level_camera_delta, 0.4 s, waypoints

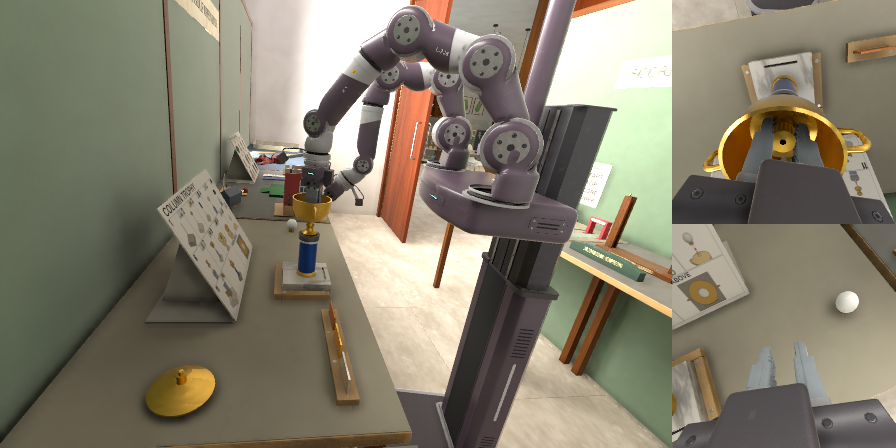R -37 327 1094, -65 75 9, 14 0 99, 24. L -35 261 837, 0 100 0, -19 0 -98, 25. Base. Camera 484, 4 33 94, 99 -11 0

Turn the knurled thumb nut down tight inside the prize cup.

R500500499 L498501499500501501511 B500500500
